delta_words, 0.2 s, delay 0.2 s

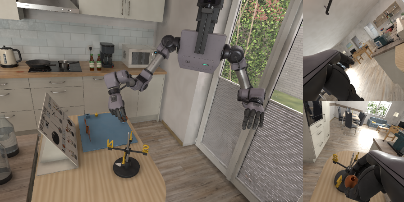R -93 523 878, 36 93 3, 6 1 -100, 28, tips 15 24 124, 22 67 125, 5 67 125, -12 43 56, -28 40 50. L 500 434 750, -26 84 -48, 42 54 72, 96, tips 15 12 123, 26 -105 124, 5 -106 125, -16 -106 122, -40 -102 103. Base. Camera 765, 5 42 91, 99 -11 0

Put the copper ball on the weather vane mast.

R right 33 up 35 near 103 cw 8 tipleft 1 close 14t502517496i499493498m500491497r500500500l500500500 L right 0 tipaway 0 B500500500
